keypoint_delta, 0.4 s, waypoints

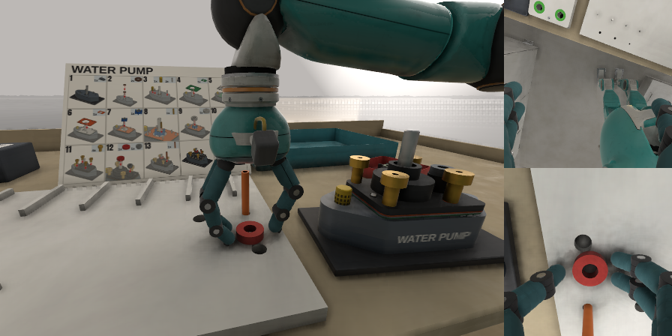R -1 155 238, 1 100 0, -98 1 -21, 46, tips 0 -32 146, 12 31 147, -12 31 146. L -355 -209 -18, 0 100 0, 88 0 48, 126, tips 0 75 145, 12 -74 147, -12 -74 147. Base. Head -29 18. Camera 189, 0 31 95, 100 0 0

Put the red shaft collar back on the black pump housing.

R500500500469500493531499507t500511499i500491499m500491499 L500500500 B500500500 E501499
